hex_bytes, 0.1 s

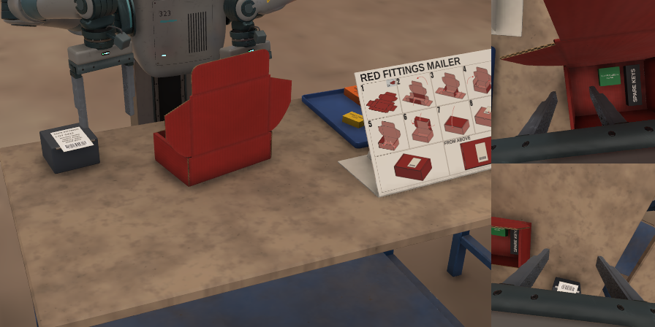R -300 689 1444, 0 100 0, -81 0 -59, 100. L 20 791 1709, 11 98 -15, -80 -1 -61, 69. Base. Camera 917, 0 49 87, 100 -1 0

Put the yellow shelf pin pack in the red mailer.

7FA8047FF80080080038A81469581780F7C87E376A800800800
